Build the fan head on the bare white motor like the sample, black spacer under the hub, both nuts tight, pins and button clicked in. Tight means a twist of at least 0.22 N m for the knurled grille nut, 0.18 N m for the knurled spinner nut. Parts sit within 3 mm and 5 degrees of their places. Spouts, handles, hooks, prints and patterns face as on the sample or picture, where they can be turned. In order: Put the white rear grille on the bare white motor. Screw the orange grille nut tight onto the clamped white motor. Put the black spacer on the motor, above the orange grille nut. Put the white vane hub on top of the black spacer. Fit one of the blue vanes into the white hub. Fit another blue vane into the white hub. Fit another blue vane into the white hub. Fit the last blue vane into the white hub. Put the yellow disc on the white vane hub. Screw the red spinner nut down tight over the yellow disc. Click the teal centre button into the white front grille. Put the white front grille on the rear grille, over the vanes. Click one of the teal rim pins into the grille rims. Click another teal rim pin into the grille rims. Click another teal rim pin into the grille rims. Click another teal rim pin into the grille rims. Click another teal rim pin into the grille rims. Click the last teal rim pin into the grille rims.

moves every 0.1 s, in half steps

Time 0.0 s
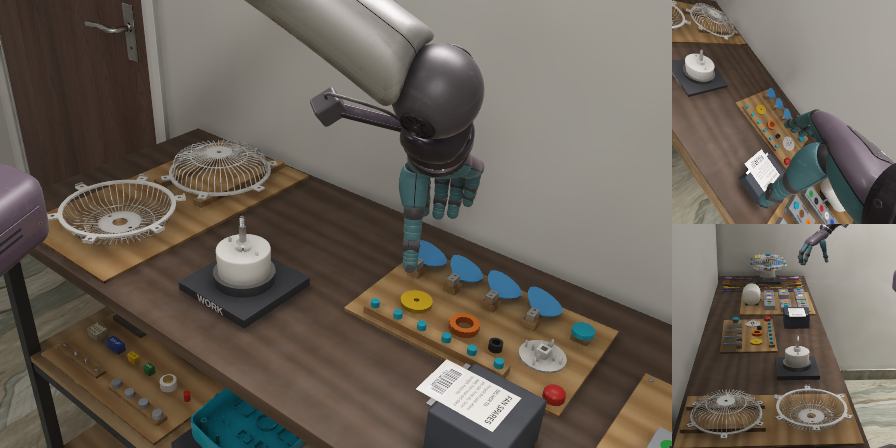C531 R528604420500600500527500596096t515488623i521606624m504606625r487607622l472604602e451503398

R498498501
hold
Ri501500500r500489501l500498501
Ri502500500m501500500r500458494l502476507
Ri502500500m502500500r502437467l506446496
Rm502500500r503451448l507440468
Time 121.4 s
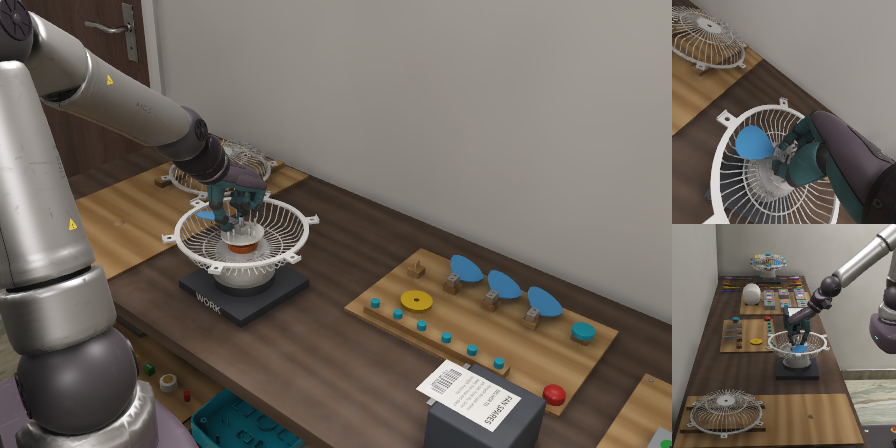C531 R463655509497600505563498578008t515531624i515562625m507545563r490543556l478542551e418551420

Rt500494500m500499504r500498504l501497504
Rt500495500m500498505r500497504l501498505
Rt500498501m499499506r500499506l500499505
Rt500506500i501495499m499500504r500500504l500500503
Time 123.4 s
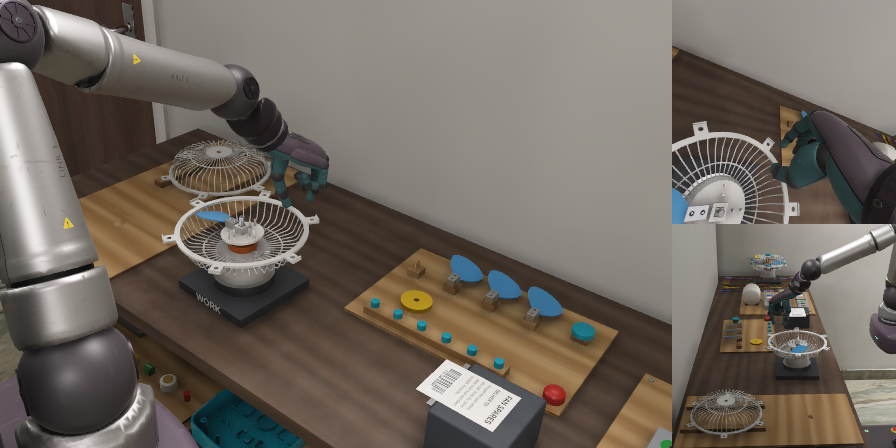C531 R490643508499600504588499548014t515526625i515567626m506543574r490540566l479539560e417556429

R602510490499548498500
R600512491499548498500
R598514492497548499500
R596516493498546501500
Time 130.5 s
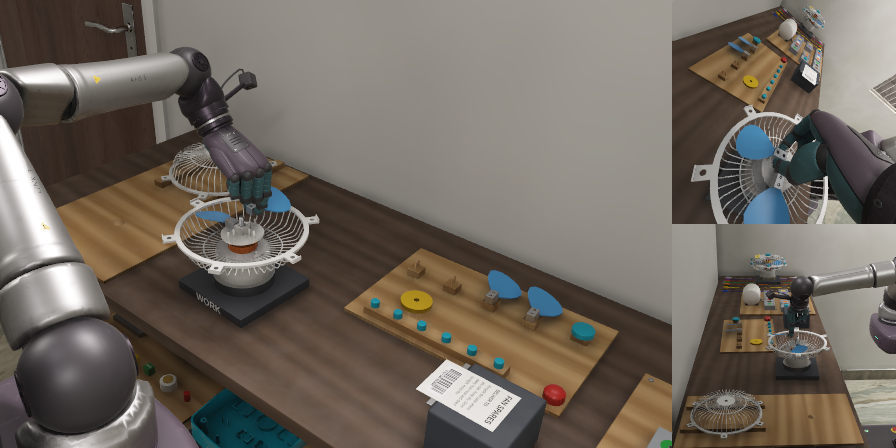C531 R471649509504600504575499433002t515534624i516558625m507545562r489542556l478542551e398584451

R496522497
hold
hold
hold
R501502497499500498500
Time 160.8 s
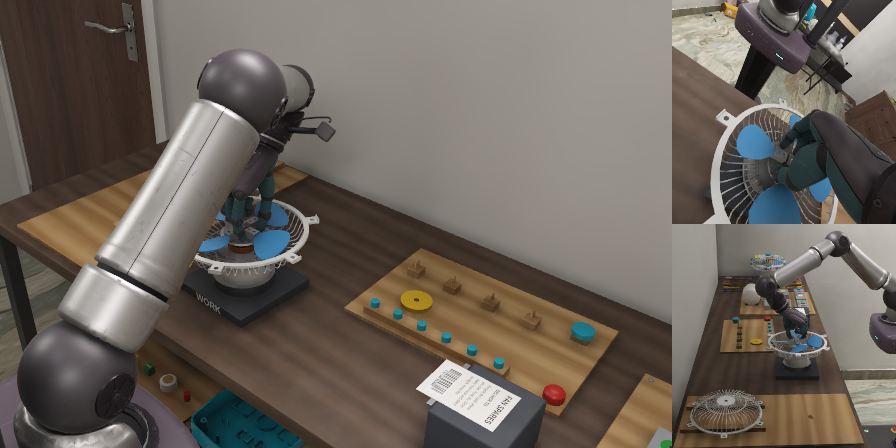C531 R471655502502600496435498424014t515525624i515566625m507542572r490540565l478539557e477575445

Rt501514497i502488497m500500498r500500497l500501498
Rm500500497l501501497
Rt500494501i499507501m500500502r500500502l501499503
Rt499492502i498509502m500500502r500499503l501498503
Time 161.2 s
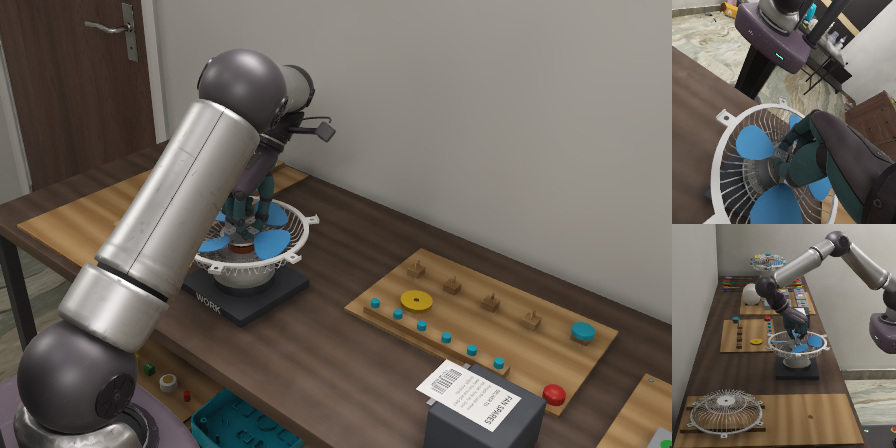C531 R471655502502600496435498424004t515533623i516560624m507543571r490540563l479540556e477575445

Rt499492502i498510502m500500502r500500502
Rt500495501i500503500m499500502r500500501l500500501
Rt500497501i500501500
R501492497r500500501l500501501
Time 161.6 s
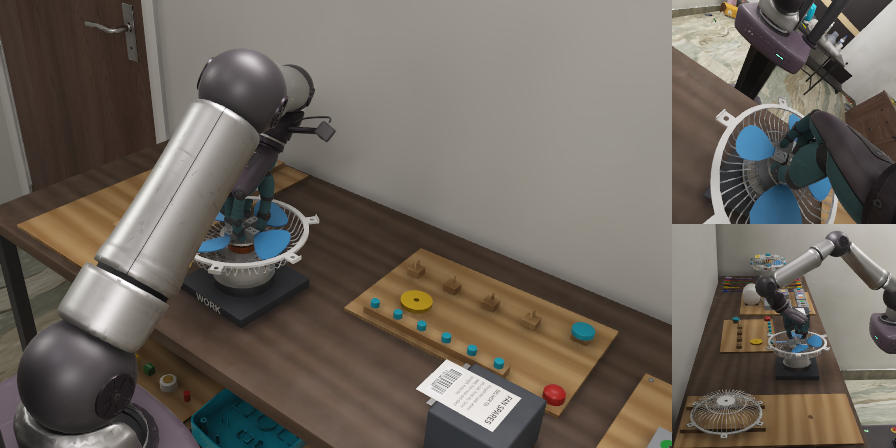C531 R471655502502600496435498424014t515526625i515568625m506543574r490540565l479538559e477575445

R501478497i500499500
R501464497t501500500
R498458496t500502500
R498462496t500502499
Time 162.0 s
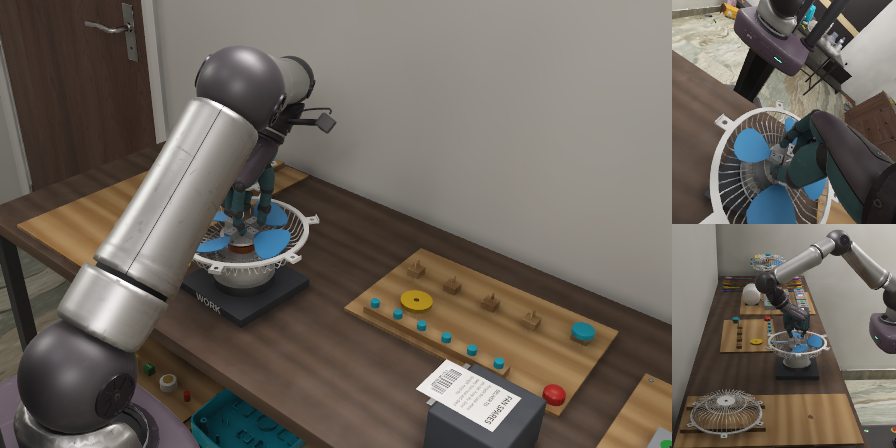C531 R471651502502600497435498424015t515525625i515567626m506543574r490540566l479539560e476573444

Rt500502499
hold
R501496497
hold
hold
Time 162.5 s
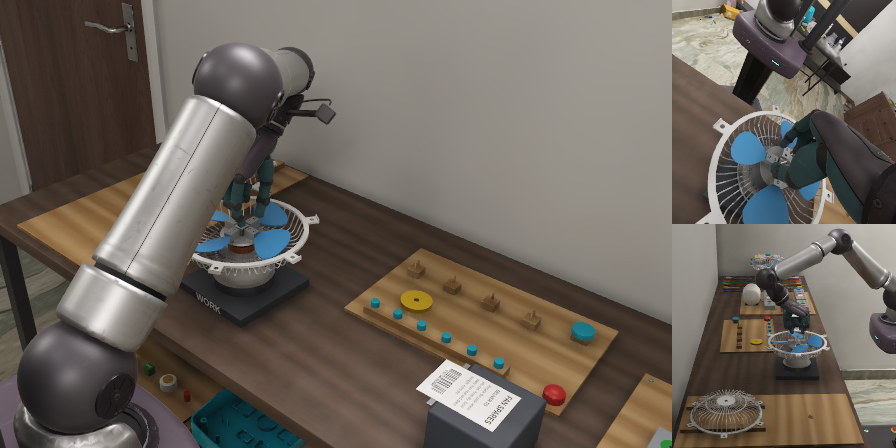C531 R471648502502600496435498424013t515527624i515567625m506543574r490540566l479539560e476573443

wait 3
R501500497
hold
hold
R501498497t500499500i500501500
Rt500492502i500508501m500499508
Rt500480502i500521502m499511531
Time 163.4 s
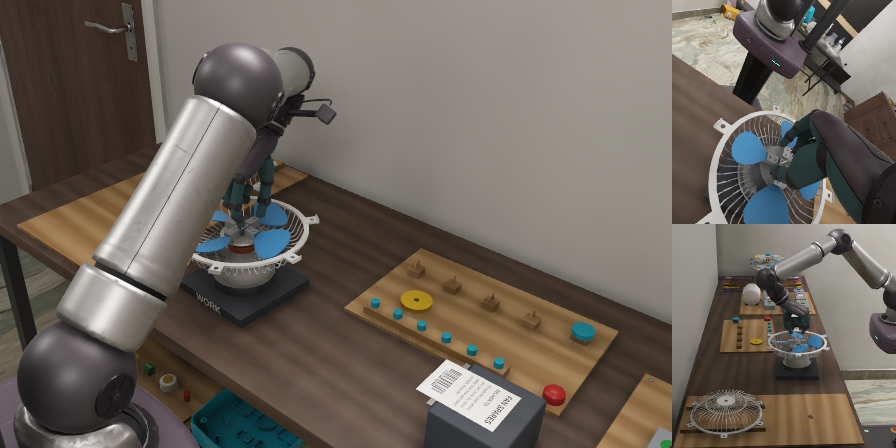C531 R471648502502600496435498424020t515522625i515572626m506542580r490540566l479539560e476573443

Rt500468500i504528501m498541547
Rt500473498i508527498m500553539
Rt500483497i506518496m501550517
Rt500491497i504509497m502523502
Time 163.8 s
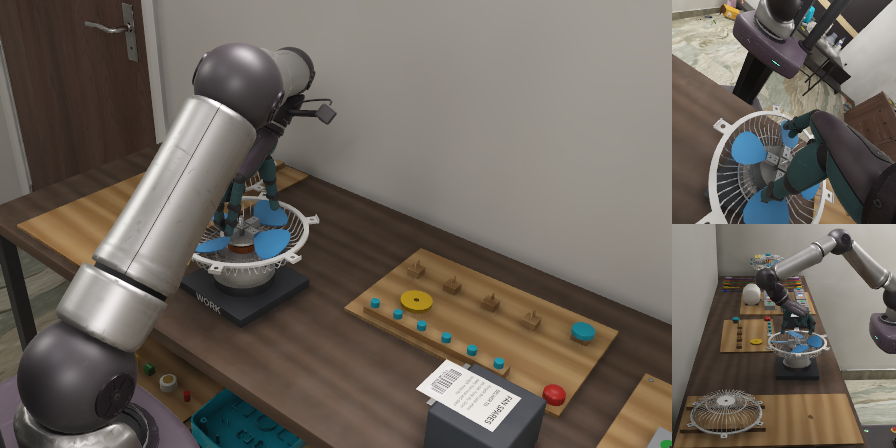C531 R471648502502600496435498424094t515492624i522602625m505599626r490540566l479539560e476573443

Ri502504499m501512499
Rt500497499
Rt500499500
hold
hold
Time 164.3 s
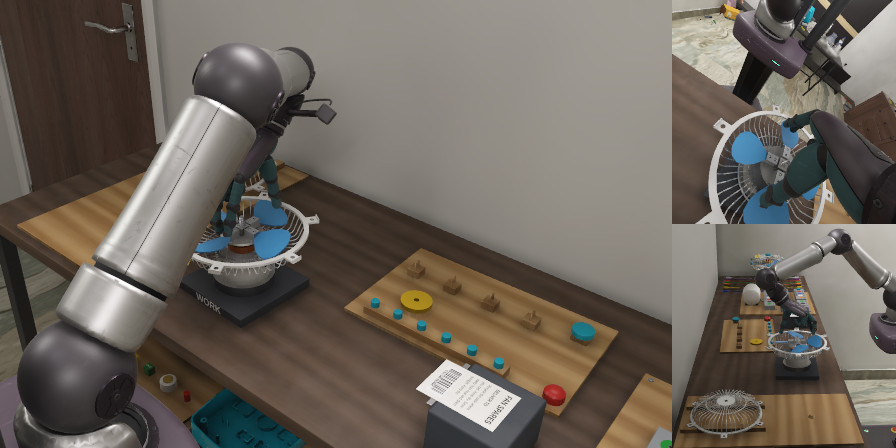C531 R471648502502600496435498424096t515488623i524606624m506606625r490540566l479539560e476573443

hold
R518494495500508500500t500512502i500491501m500493500
R535490492500516500500t500517502i500486501m500488500
R560486489500528500500i500487500m500488500
R580482488502540499500t500503500i500496500m500489500
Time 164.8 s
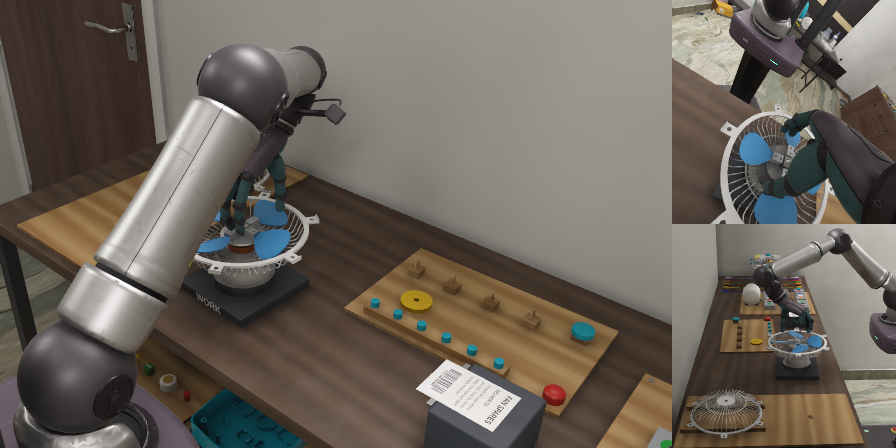C531 R476647501501600496430498429075t515503625i524592625m506595625r490540566l479539560e478573442

R601482485502554499500t500502500i500497500m500495500
R618482483502568499500t500500499i500499500m501500500e544506469
R626486481503576501500t500506500i500497500m501500500r500500499l500500499e548510467
R629492481503580501500t500501500m500498500r500501500l501500500
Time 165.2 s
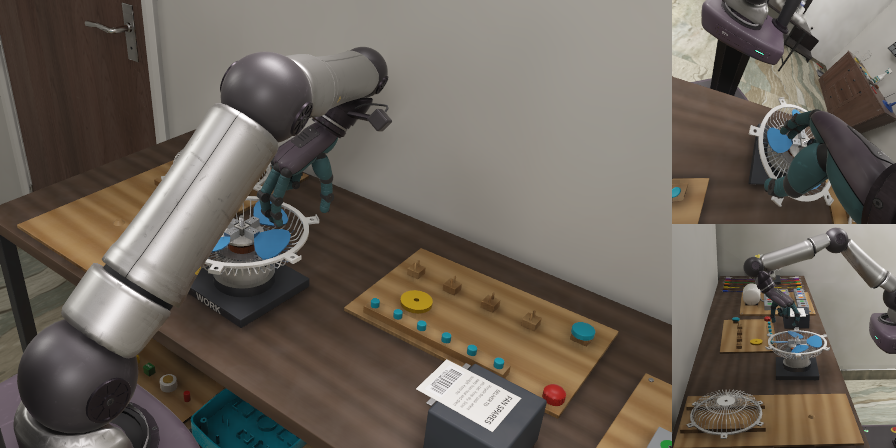C531 R494644499500600497409499458070t515505624i524589625m507591625r490540566l479539559e485573437

R627500482503582501500t500504500i500497500m499496500r500500499l500500499
R625508482502584499500t500499500i500499500m500498500r500500501l500500501
R621518483502584499500i500501500
R617528484502584499500i500501500
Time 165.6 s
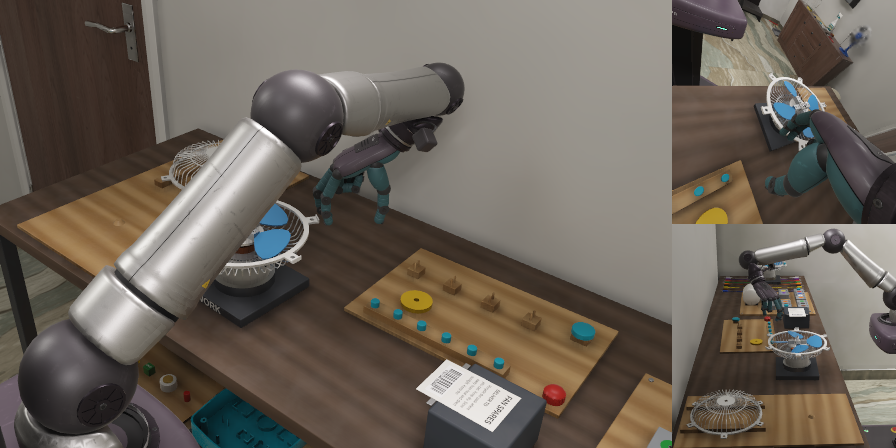C531 R515645497499600498400499504066t515506625i524588625m507588625r490540566l479539560e493576431

R612544484502582499500
R605562483504582498500
R591584486503580496500
R574596489503578496500
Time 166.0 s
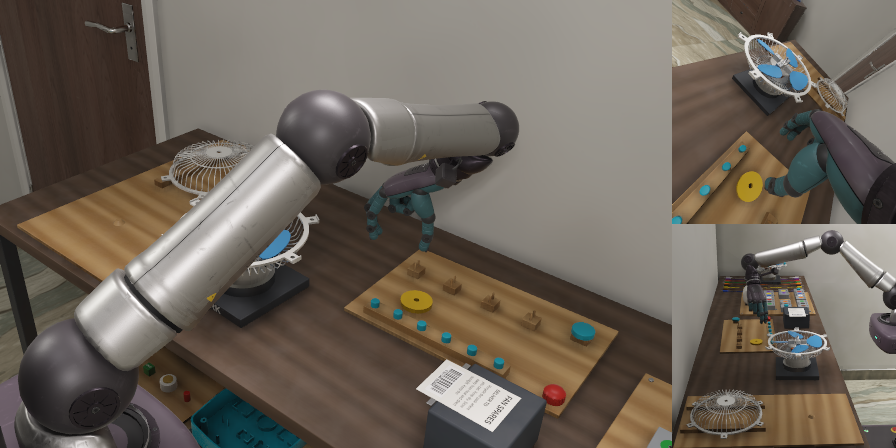C531 R531653496498600499411499545067t515506625i524588625m507588625r490540567l479539560e500579425

R552598492501566497500
R533592493501554497500
R516578496501540497500
R505560497502530499500
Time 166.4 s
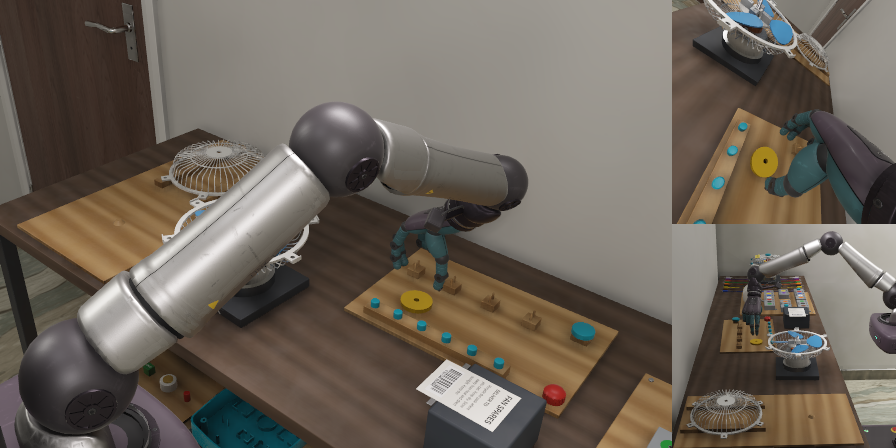C531 R540671495499600499435500576067t515506625i524588625m507588625r490540567l479539560e503581422

R501536497502518499500
hold
hold
hold
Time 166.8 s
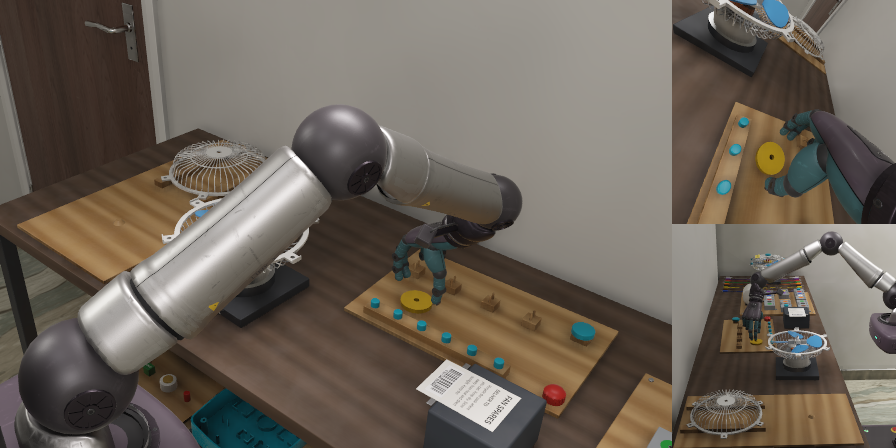C531 R541675494500600500442500581067t515506625i524588625m507588625r490540567l479539560e504581421

hold
hold
R497498499
R496498500
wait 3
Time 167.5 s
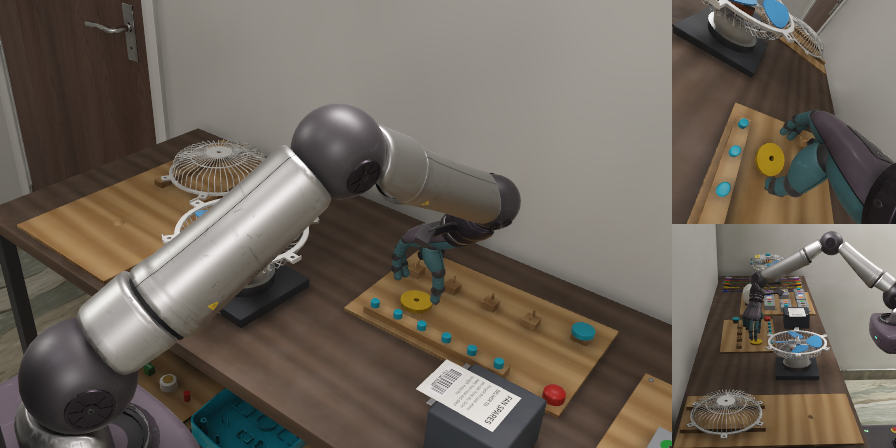C531 R540675495500600500442500581067t515506625i524588625m507588625r490540567l479539560e504581421

hold
R500512500
R500524500499500498500
R500534500
R499532498
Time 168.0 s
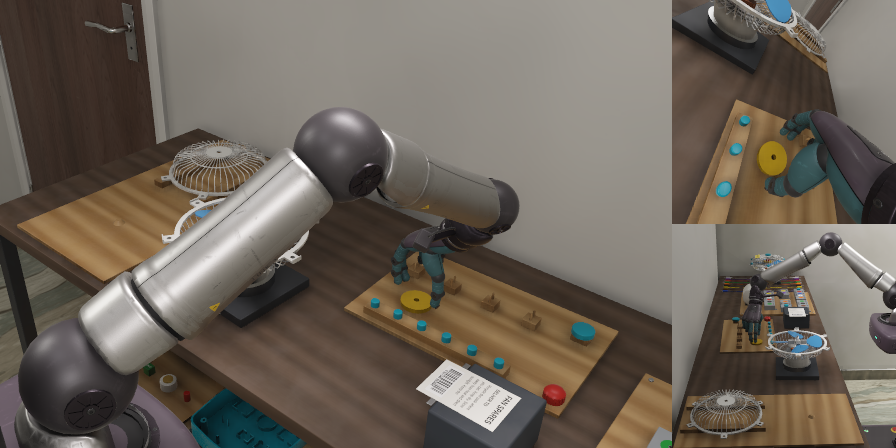C531 R541678495500600500442500581067t515506625i524588625m507588625r490540567l479539560e504582422

R499528498
R499520498
hold
hold
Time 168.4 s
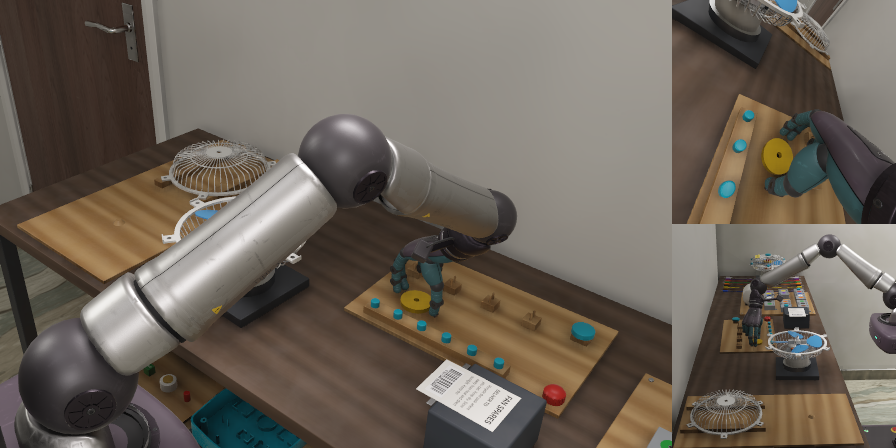C531 R541682495500600500441500581067t515506625i524588625m507588625r490540567l479539560e506584422

Rm499501500
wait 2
Rt500504500i500495500m500495501
hold
Ri500495500m500495500
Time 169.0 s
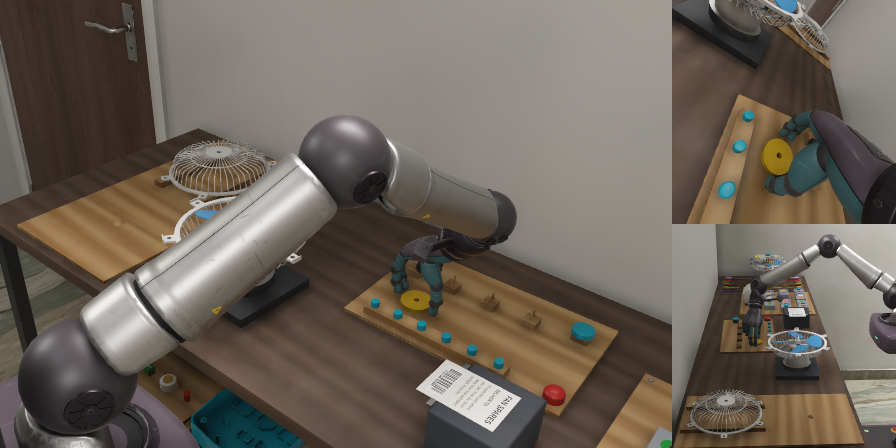C531 R540682495500600500441500581064t515507625i524586625m506587625r490540567l479539560e506584422

Rt500504500i500495500m500495500
Rt500504500i500495500m500495500
Ri500495500m500495500
Rt500504500i500495500m500495500
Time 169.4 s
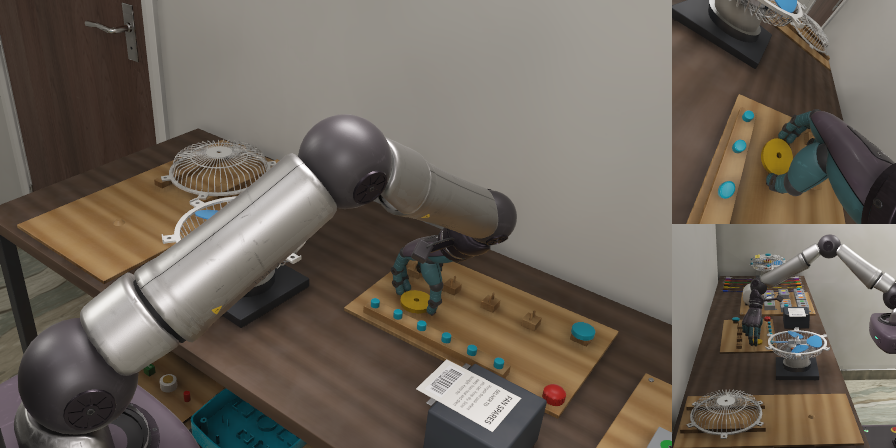C531 R541682495500600500441500581054t515511625i524580625m506581625r490540567l479539560e506584422

Rt500504500i500495500m500495500
Rt500504500i500495500m500495500
Rt500504500i500495500m500495500
R498504496t500499500i500499500m500495500
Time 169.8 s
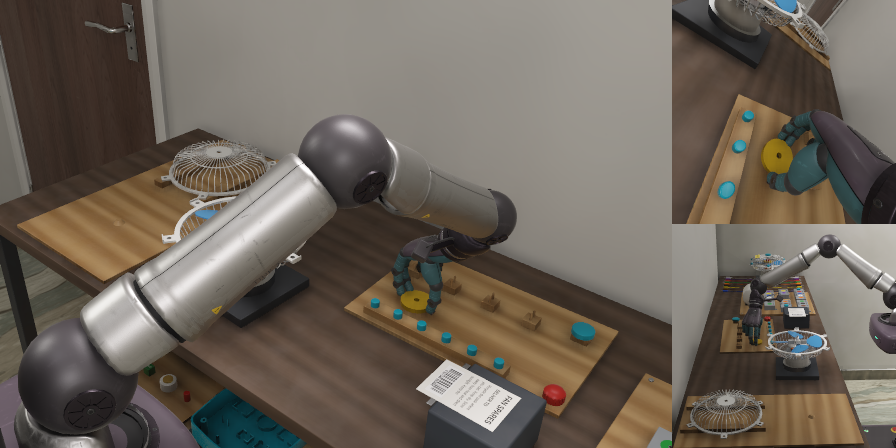C531 R540682495500600500442500581049t515512625i524577626m506575625r490540567l479539560e506584422

Rt500503500i500498500m500499500r500500499l500500499
Rt500508499i499496499m500498499r500500498l500500498
Rt501513499i499495499m500497499r500500497l501500497
Rt501513498i499494499m500496498r500500497
Rt501513498i500493499m500494498r500500497l501501497
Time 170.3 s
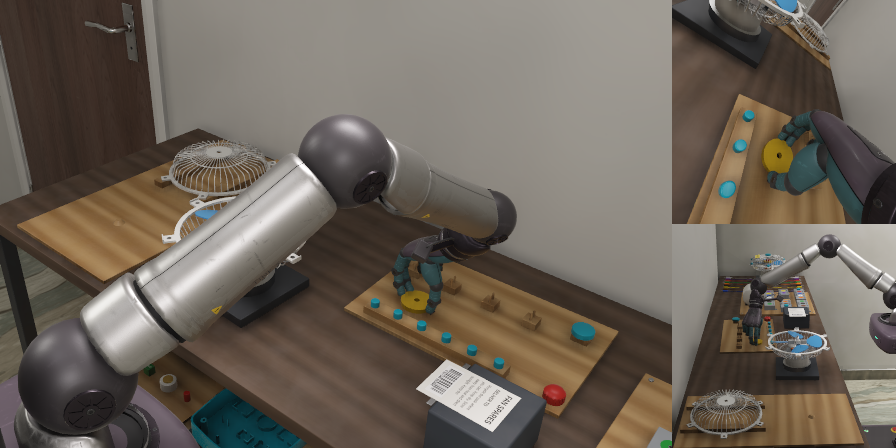C531 R541682495500600500442500581047t515514624i524577625m506575625r490540564l479539557e506584422

Rm500494499r500500497
Rr500500497l500500498
Rr500500497l500500498
hold
R498500496r500501497l500501498
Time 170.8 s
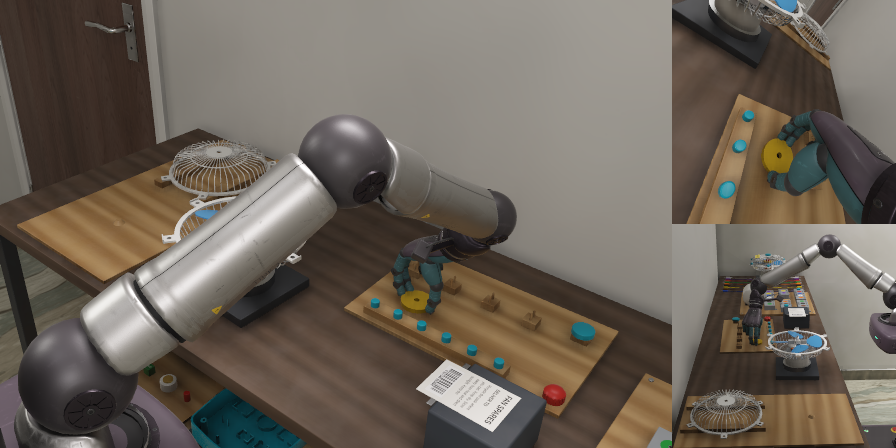C531 R541682495500600500442500581046t515515624i524576625m506575625r490540559l479540554e506584422

R498488496
R496470497
R493444499500504500500r499501499l500501498e478468498
R485422502500508500500e468452495
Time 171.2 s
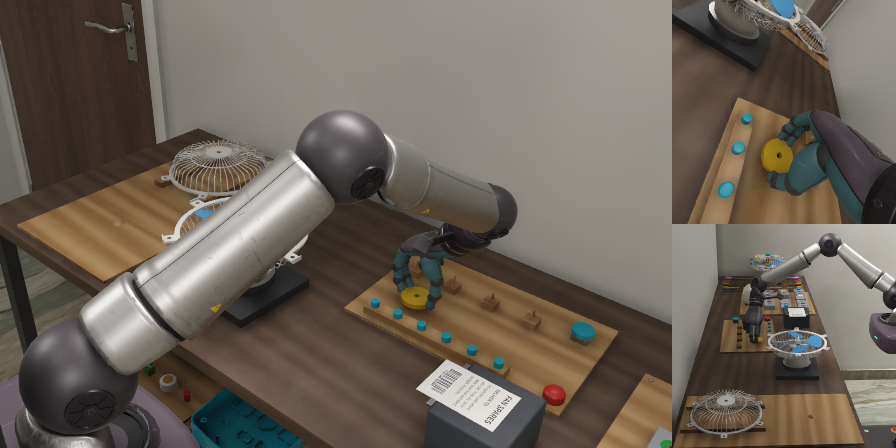C531 R540678495500600500442500581046t515515624i524576625m506575625r490541557l478541552e504582422

R468406504500514500500e453434489
R451398506500518500500r500501499e440424483
R428398510500520500500e427416479
R411404513500522500500e417416477
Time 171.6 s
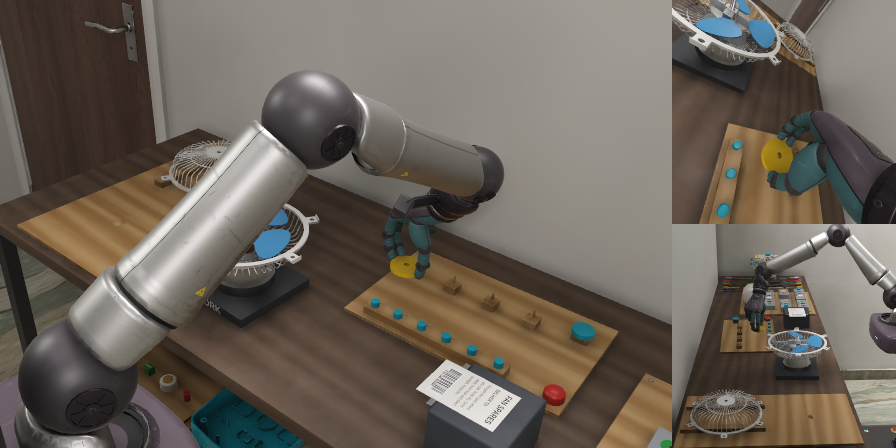C531 R535665496500600500448500586046t515515624i524576625m506575625r490542556l478542551e495570419

R399414515500524500500e409420475
R391422514500524500500e404426475
R383432516500524500500
R379440517500526500500
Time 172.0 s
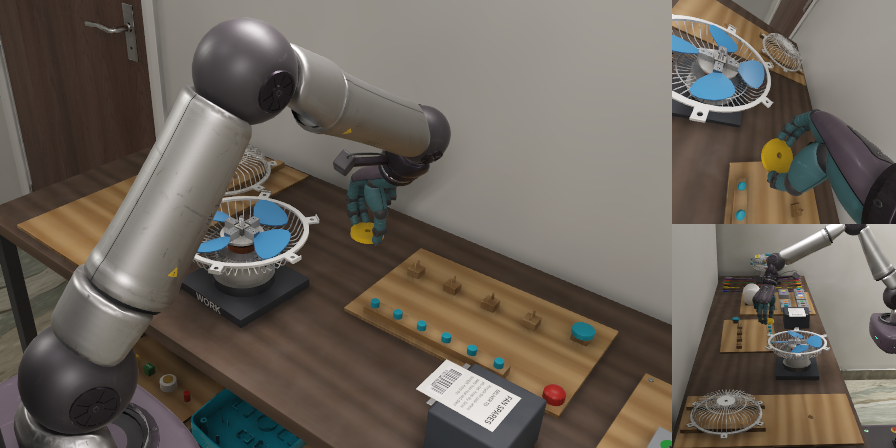C531 R516649499500600500462500592046t515515624i524576625m506575625r490542556l478542551e479557415

R375448518501526502500
R373456518501526502500
R371464519500524500500
R371472519500524500500
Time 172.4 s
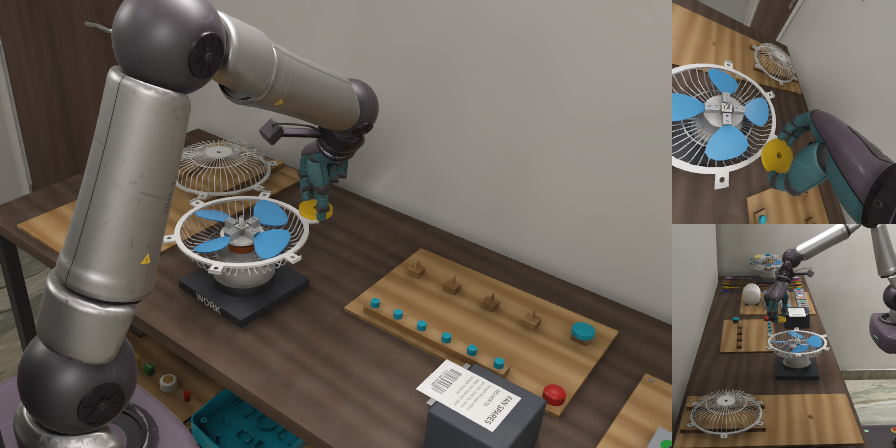C531 R495641502500600500476500597046t515515624i524576625m506575625r490542556l478542551e463549410

R373484518500522500500
R379496517500520500500
R396512514500518500500
R417524511502514499500
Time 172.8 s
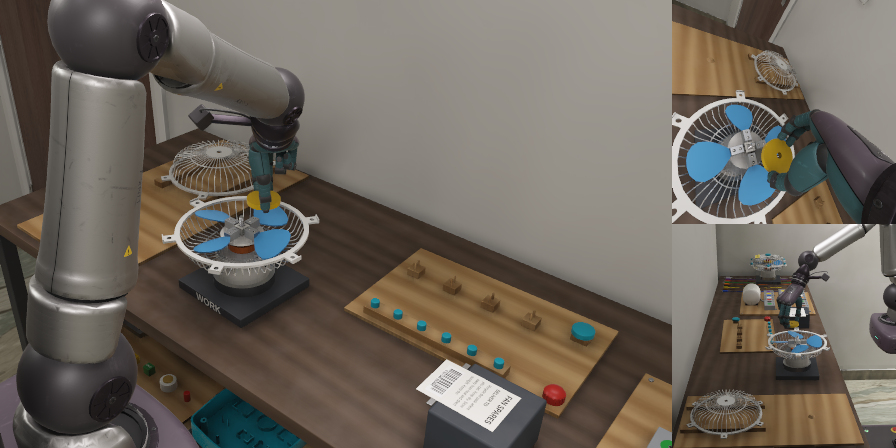C531 R474640505500600499488501599046t515515624i524576625m506575625r490542556l478542551e453545406

R444532506503510501500
R467532502503508501500
R484522500
R495512498500502500500
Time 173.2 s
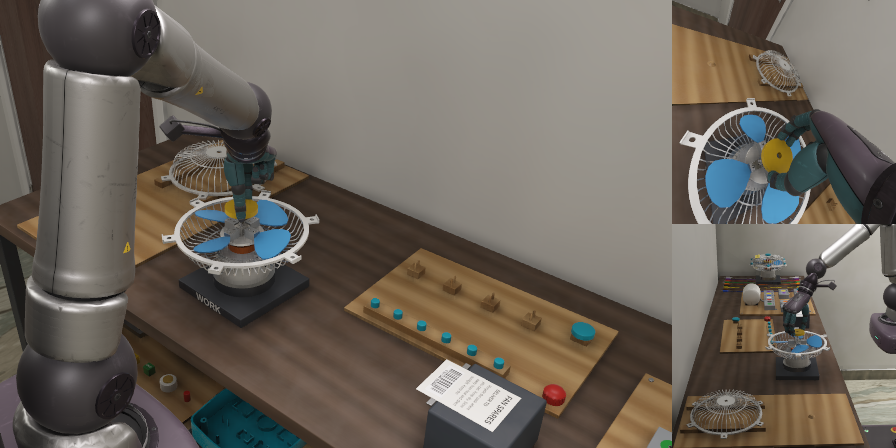C531 R467646506500600500494500600046t515515624i524576625m506575625r490542556l478542551e451545407

hold
hold
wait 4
R502498495
hold
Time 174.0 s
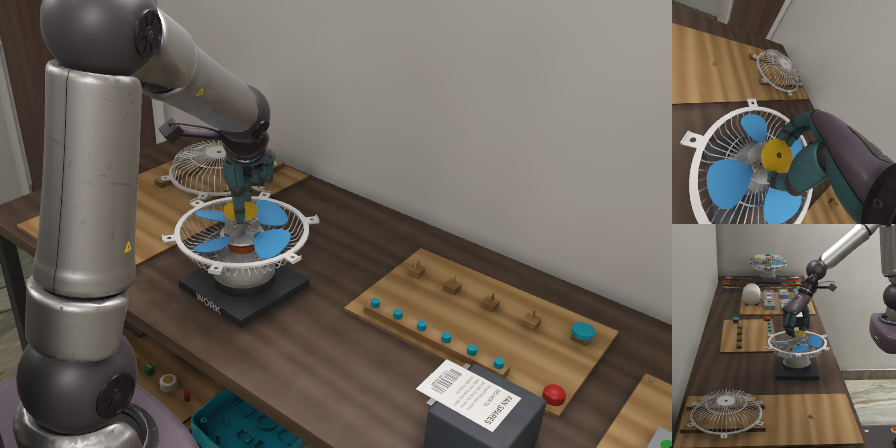C531 R467646506500600500494500600046t515515624i524576625m506575625r490542556l478542551e451546408

hold
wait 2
R501500497
R501504497
R503510496
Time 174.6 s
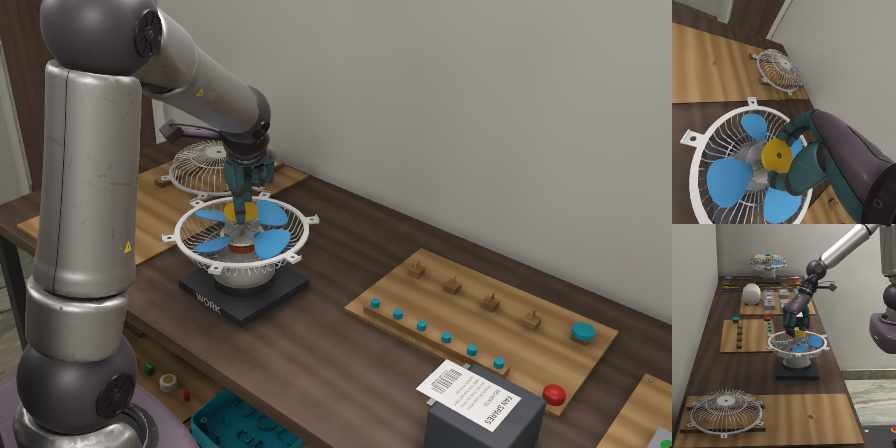C531 R467646506500600500494500600046t515515624i524576625m506575625r490542556l478542551e451546408

R501514497
hold
hold
R501500497
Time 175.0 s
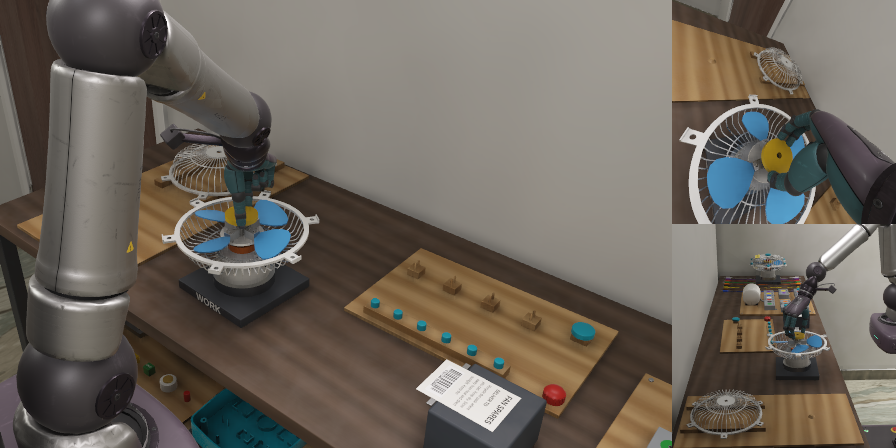C531 R467648506500600500494500600046t515515624i524576625m506575625r490542556l478542551e452546409

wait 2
R501506497
R500514496
R500520496
R501518497
